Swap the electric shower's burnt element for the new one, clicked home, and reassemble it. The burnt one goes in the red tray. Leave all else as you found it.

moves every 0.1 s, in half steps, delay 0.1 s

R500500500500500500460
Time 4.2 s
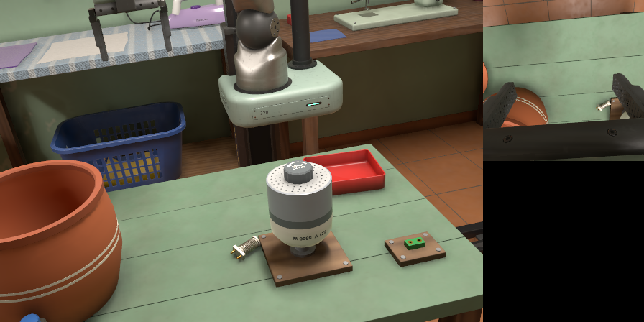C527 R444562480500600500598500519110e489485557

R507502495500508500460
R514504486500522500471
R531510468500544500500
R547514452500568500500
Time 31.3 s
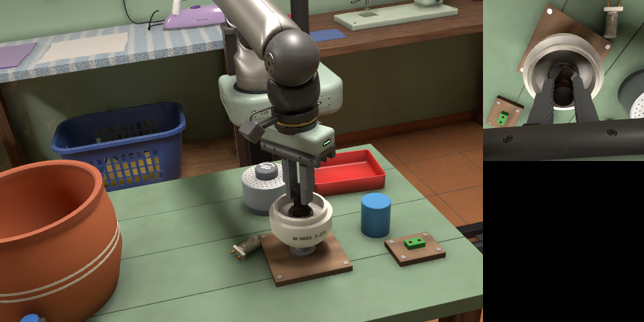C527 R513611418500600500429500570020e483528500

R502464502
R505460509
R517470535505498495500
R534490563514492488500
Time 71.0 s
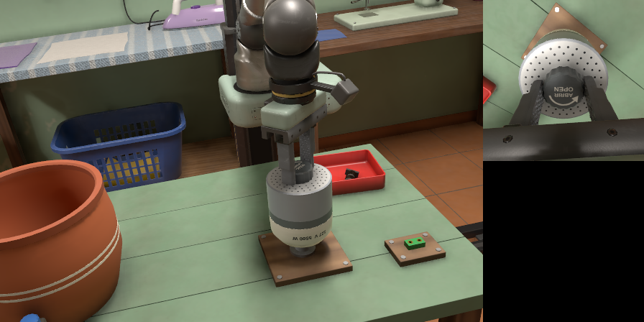C527 R513600418500600500439500421044e518518506

R500502500500556500500
R500502500500546500500
R500502500500540500500
R500502500500534500500
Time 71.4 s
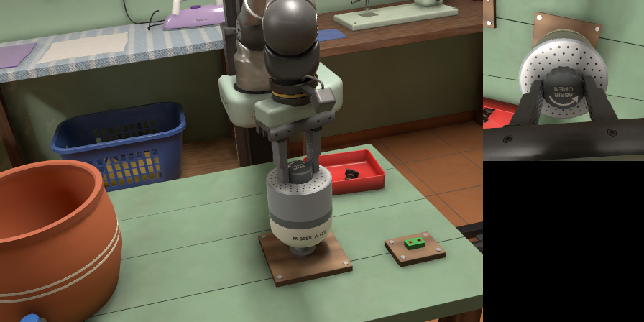C527 R513600418500600500409500459044e521519506

R500502500500530500500
R500502500500524500500
R500502500500518500500
R500502500500516500500
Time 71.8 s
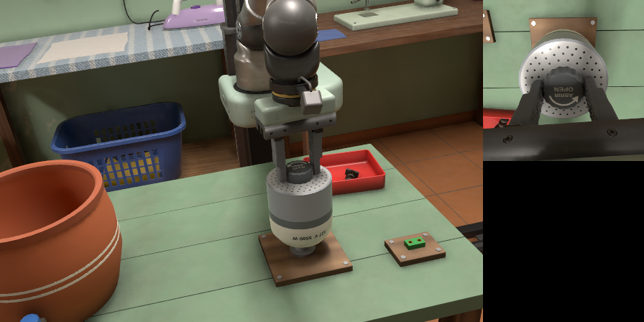C527 R513600418500600500403500475045e522519506

hold
hold
R500502500500506500515
hold
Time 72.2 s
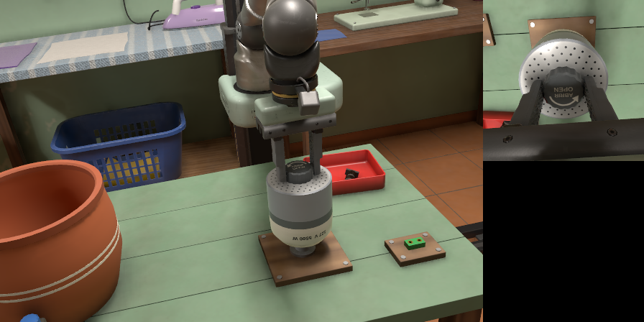C527 R513600418500600500403500478045e523519506

hold
hold
R500496500500502500520
R500486500
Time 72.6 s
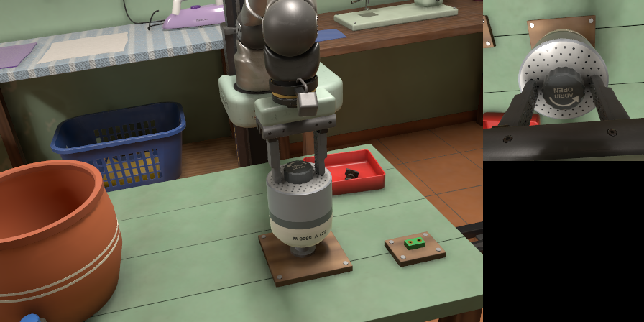C527 R513600418500600500402500480074e523519506

R500470500
R499444508
R499426520
R499424540
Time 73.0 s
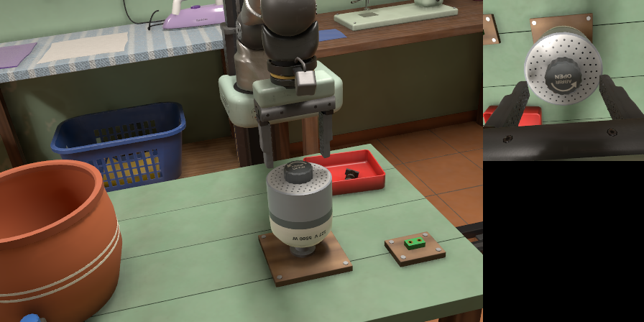C527 R513591419500600500402500480080e522517507

R497438554
R497458550
R498478532
R500492514
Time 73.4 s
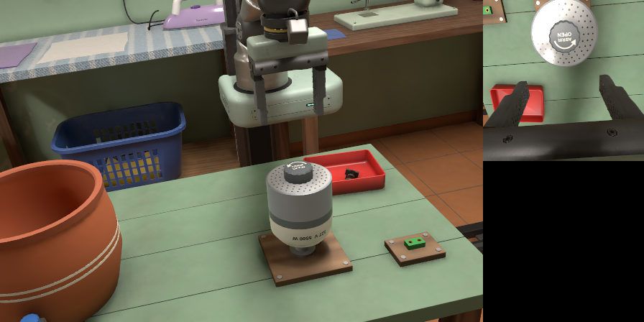C527 R512579430500600500402500480080e522506518

hold
hold
hold
hold
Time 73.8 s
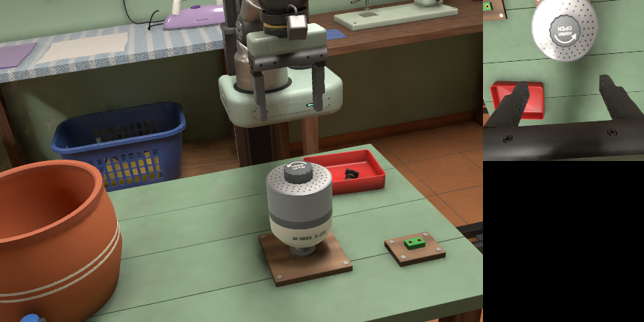C527 R512579431500600500402500480080e522505519

hold
hold
hold
hold
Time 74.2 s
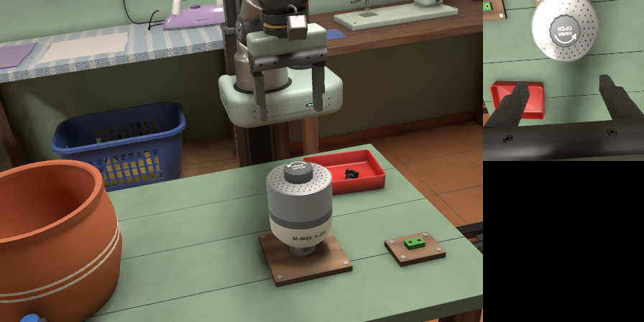C527 R512579431500600500402500480080e522505519

hold
hold
hold
hold
